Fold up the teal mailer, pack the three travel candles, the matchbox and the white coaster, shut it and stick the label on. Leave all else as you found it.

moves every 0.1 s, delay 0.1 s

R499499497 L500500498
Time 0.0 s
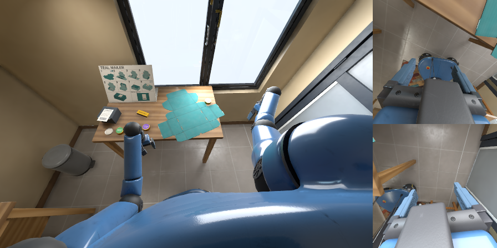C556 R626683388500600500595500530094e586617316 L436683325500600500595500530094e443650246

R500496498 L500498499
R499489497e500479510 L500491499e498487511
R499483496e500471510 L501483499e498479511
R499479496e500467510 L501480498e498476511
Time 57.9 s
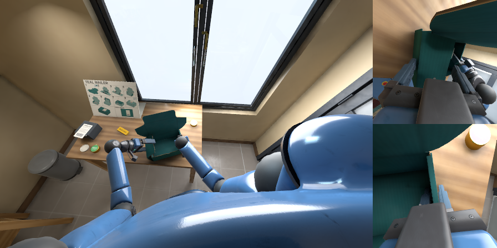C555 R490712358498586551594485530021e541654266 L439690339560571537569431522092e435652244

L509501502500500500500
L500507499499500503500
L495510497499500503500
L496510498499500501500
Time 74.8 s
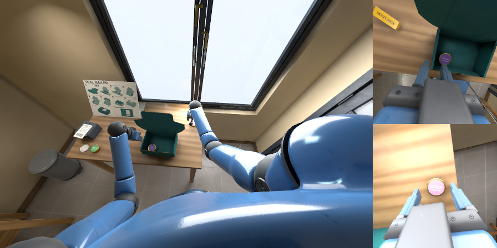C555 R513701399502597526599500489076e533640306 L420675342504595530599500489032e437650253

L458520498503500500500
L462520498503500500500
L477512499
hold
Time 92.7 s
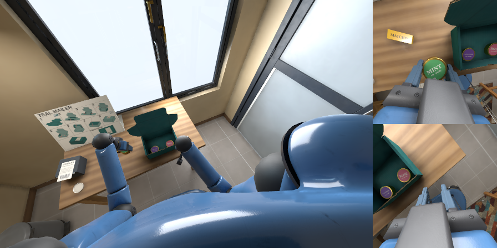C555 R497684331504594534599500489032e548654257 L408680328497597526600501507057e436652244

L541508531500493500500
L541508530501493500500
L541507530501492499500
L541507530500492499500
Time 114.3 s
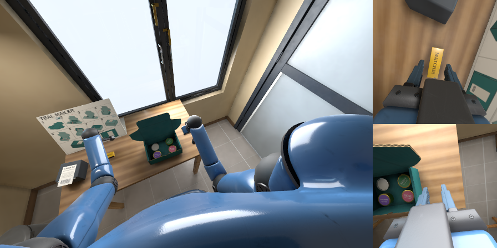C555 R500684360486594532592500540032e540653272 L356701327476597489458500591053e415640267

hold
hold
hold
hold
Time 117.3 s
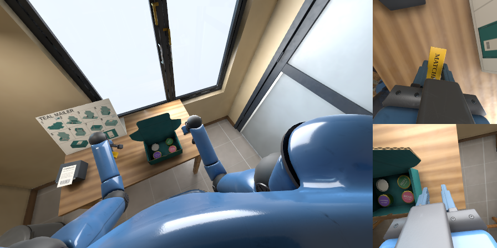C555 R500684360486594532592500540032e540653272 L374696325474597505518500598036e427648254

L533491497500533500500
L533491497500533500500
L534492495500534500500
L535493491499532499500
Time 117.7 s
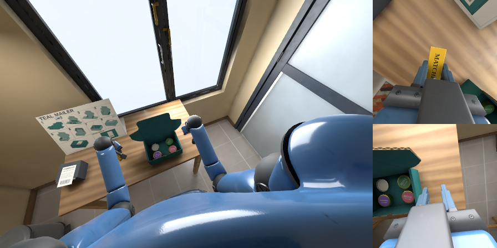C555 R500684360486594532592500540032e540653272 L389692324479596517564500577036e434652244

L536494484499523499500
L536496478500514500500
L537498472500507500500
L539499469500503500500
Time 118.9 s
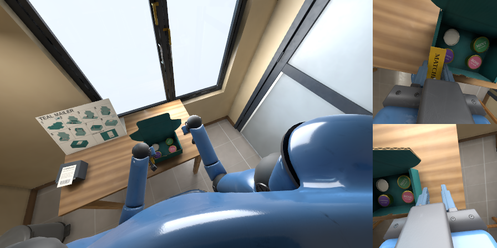C555 R500684360486594532592500540032e540653272 L443690320488596524590500543036e443654227

L540499538500504499500
L537499535500504500500
L523499521
L508499507
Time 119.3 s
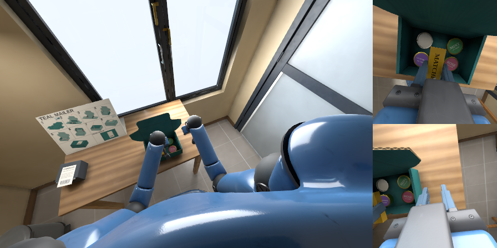C555 R500684360486594532592500540032e540653271 L459690335489597524593501537036e447652244

hold
hold
L499500500500500499500
hold
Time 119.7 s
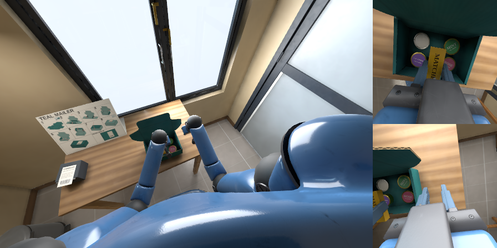C555 R501684360486594532592500540032e540653272 L460690336490597524593500537036e448652247

L497508508
L492523520
L491535521
L495538511
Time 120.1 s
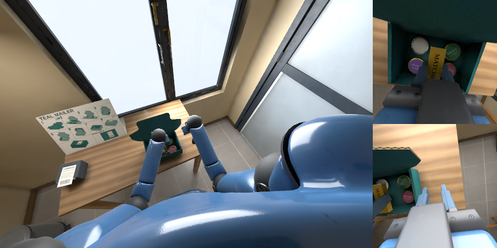C555 R500684360486594532592500540032e540653272 L457697342490597524593500537036e447651249

L499535502
L500527499
L501518499
L501510500
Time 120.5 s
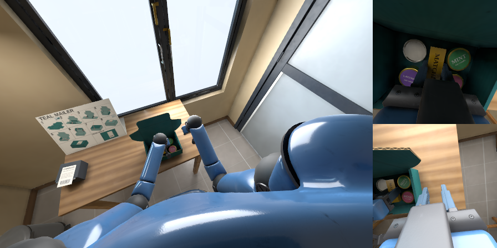C555 R500684360486594532592500540032e540653272 L457711343490597524593500538036e448651251

L500504500500500500506
L500501500
hold
L500500500
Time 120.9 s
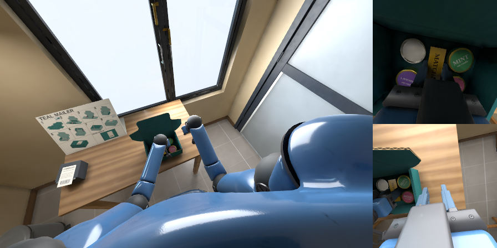C555 R500684360486594532592500540032e540653271 L457713343490597524593500538037e448651251

hold
hold
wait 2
R497499504499491499503 L500492500
R494498508497482497500 L500482500
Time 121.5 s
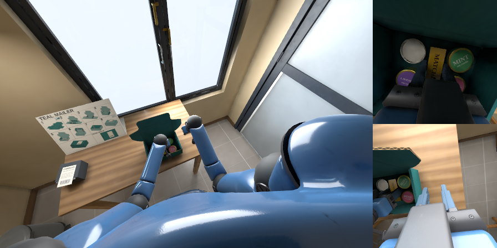C555 R500684360486594531591500541032e540653272 L457713343490597524593500538042e448651251

R494497510497479496500 L500470500
R494496510497478497500 L497462499501502500497
R495496510497478498500 L480467498505514498500
R495495509498479498500 L463477495509527496500
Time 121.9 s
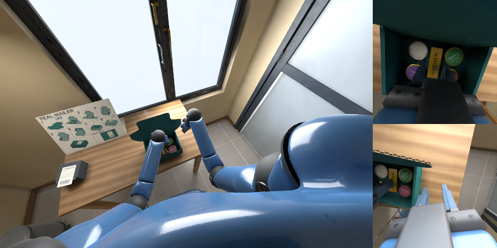C555 R497683364482596521573499569035e537651280 L455699343492596526594499533042e447651250

R495494508498479499500 L455482492512532495500
R495493508498478499500 L454482490512531496496
R496493508499478500500 L455483488511530497500
R496493509499479501500 L456484486510530497500
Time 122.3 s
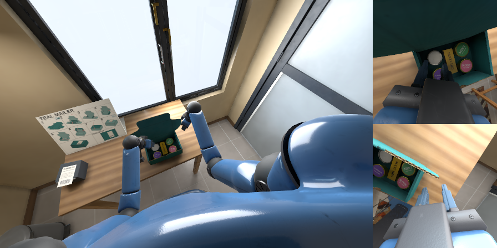C555 R496680369478597512546500589035e535648289 L436690340515590541598490486034e442653239

R497492509499479501500 L457483486510530496500
R497491508499478501500 L458482489511531496500
R496490507500478502500 L461481495512533496500
R496489507500479503500 L466480504512534496500
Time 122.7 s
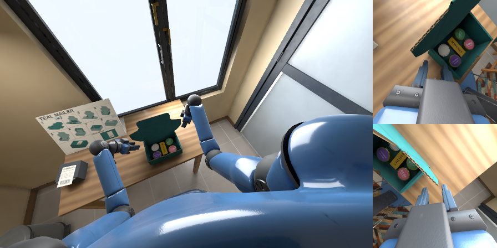C555 R494677372473596502513502599035e533645297 L416682334541581542580490441034e435653241

R497490506500479503500 L474479517512536495500
R497489506500478504500 L483480525512535496500
R496489506501479504500 L492487517507521498500
R497489505501481504500 L499495505
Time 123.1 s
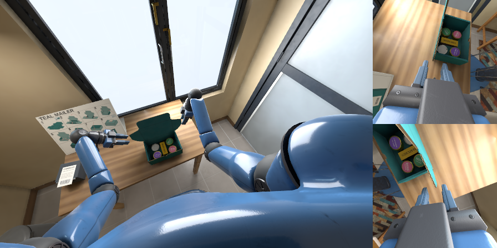C555 R492672375469595493480501598035e532640305 L406674341565571528540500408034e418644260

R499492502500488503500 L501499500501501500500
R500496499500496501500
hold
hold
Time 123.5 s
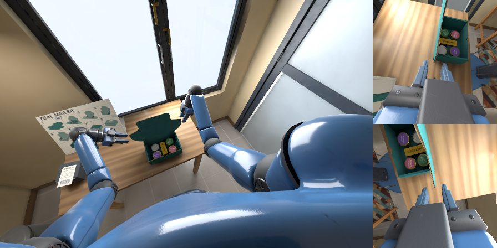C555 R491669376467594488465500594035e531638310 L406673342566570527538501407034e415642263

L500500500
hold
R500500500
R500500500
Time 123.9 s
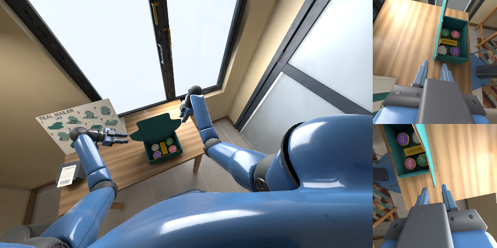C555 R491669376468594488466500594035e532638309 L406673342565570527538501407034e416642262

R500500500
hold
hold
R488502495500499500489 L511503505500500500489
R477505491500497500481 L521506509500500500482
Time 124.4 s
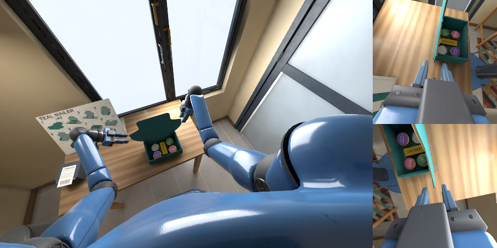C555 R491670376467594488466500594035e532638309 L406673342565570527538501407034e416642262

R483508492 L519507507
R493508496500500500465 L510506504500500500466
R497505499500500500500 L505504502
hold
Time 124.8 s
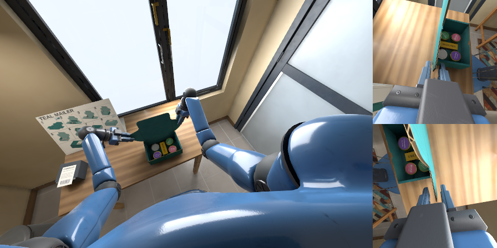C555 R485673373468594488464500593023e529638307 L414676345566571527538500407015e419643262

hold
R500500499500501500500 L500500499500499500500
R501500497500506500500 L501500497500494500500
R502500495500513500500 L503500495500487500500
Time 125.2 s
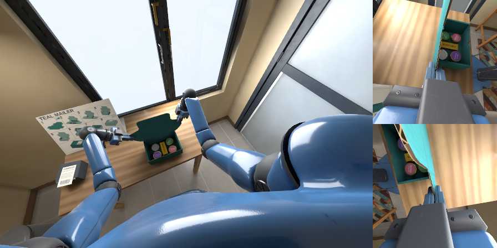C555 R484673373468594488464500593006e529638307 L414676345565571527538500408006e419643262

R502500492500520500500 L505500492500480500500
R502500490500526500500 L507500491500474500500
R501500489500529500500 L509501490500471500500
R499500488500531500500 L511501491500469500500
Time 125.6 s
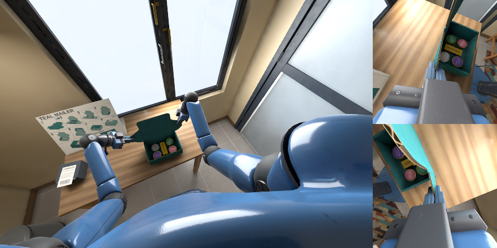C555 R485673370466594497492500600006e531643300 L415676342555571545563501423006e427650250

R497500488500532500500 L512501493499468500500
R496500488500532500500 L513501494499469500500
R494500489500532500500 L514501496500469500500
R493500490499531500500 L514501497500468500500
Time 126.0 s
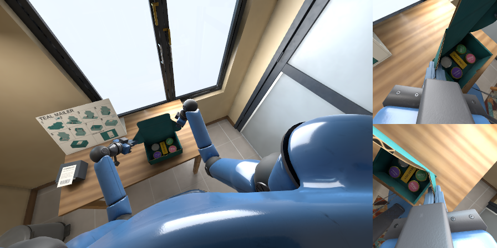C555 R484673365468594514539499592006e533648289 L420676338527571565592500461006e440654232

R491500491499531500500 L514501499500468500500
R490500492500531500500 L514501501500469500500
R490500493500528500500 L513501503501472499500
R491500495500525500500 L511501504501475500500
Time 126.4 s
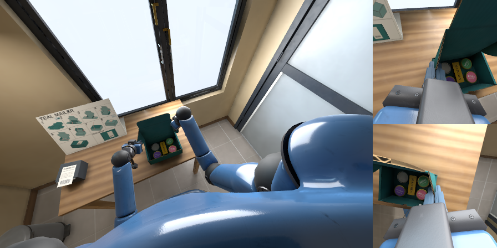C555 R481673361479594527578500563006e531650283 L426676337493571570600501509006e444654220

R492500496500522500500 L509501504500478500500
R493500497500517501500 L507502503501482500500
R497502496504509502500 L505503499504490501500
R501504493509503504500 L504506495509497503500
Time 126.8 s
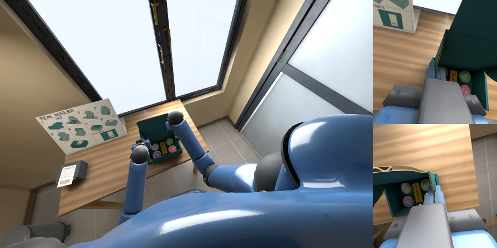C555 R478673359488594533594500533006e529650281 L430676338470570565591500542006e443654222

R504508488514500506500 L503509490514500506500
R506511485518500507500 L504512488518500508500
R506512485519500508500 L504513488519499508500
R505513488519500508500 L504513490519499508500
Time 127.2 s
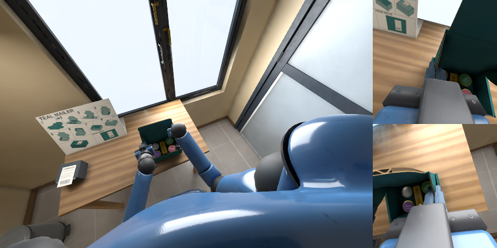C555 R479676355482583552595501531006e539653267 L432680335463552577590498544006e440653210

R505514490519499508500 L503514492518500508500
R505514491518499507500 L502513493517501508500
R505513492517498505500 L501512493515502508500
R505512494515496503500 L500510494513504508500
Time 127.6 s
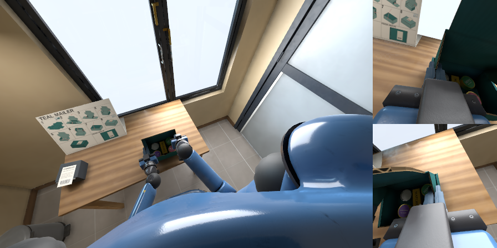C555 R481682350473562573595503532006e554653251 L433686330459523588591497542006e437651204

R504509495511496502520 L500508496509504507500
R502505497505498501500
L500500500501500501500
hold
